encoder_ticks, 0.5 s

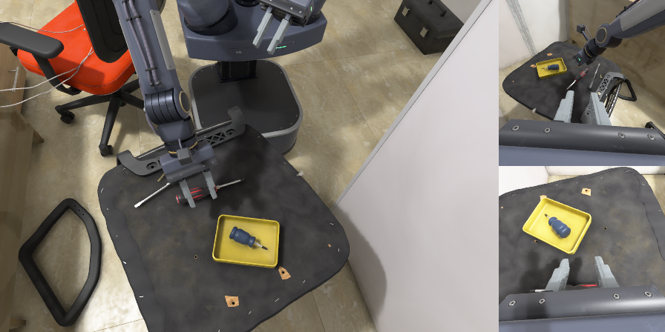R joints 14 47 1 89 -2 8 -28, 634 -274 628, 56 15 -82, 19 -98 -5, 42. L joints -23 19 19 129 49 -14 113, 399 -78 836, 56 -59 -57, -73 -69 0, 26. Torso joints 296. Camera 943 -278 1275, -48 17 -86, 25 97 6
2211,2587,2054,3065,2023,2140,1726,42,1784,2264,2265,3510,2611,1894,3333,26,296

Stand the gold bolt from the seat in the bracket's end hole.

1877,2594,1612,3237,2257,2057,2051,34,1785,2264,2265,3511,2611,1894,3333,26,296
